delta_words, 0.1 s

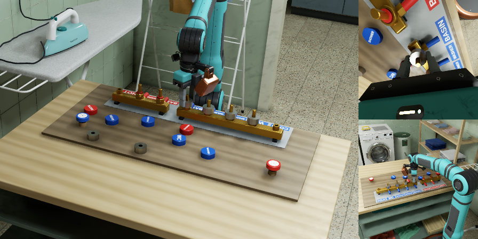R 81 918 1805, 0 100 0, 67 0 74, 39. Base. Camera 1004, 3 48 88, 100 -6 0

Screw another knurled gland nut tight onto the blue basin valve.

R left 1 down 1 near 1 cw 36 close 10 B500500500
